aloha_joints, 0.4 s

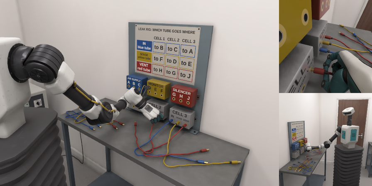R joints 29 21 52 -27 -81 133, 482 -567 41, 38 -30 -88, -64 -77 -1, 0, tips 16 40 105, 22 51 105, 6 45 61, -10 43 56, -22 42 51. Torso joints 442. Base. Camera -624 -532 636, 93 6 -36, 7 -100 1
[0.499, 0.366, 0.916, -0.474, -1.411, 2.330, 0.00, 0.016, 0.040, 0.105, 0.022, 0.051, 0.105, 0.006, 0.045, 0.061, -0.010, 0.043, 0.056, -0.022, 0.042, 0.051, 0.442, 0.000, 0.000, 0.000]

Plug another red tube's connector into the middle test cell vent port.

[0.533, 0.360, 0.898, -0.489, -1.403, 2.318, 0.00, 0.019, 0.046, 0.101, 0.020, 0.044, 0.102, 0.006, 0.045, 0.063, -0.010, 0.043, 0.056, -0.021, 0.041, 0.051, 0.442, 0.000, 0.000, 0.000]
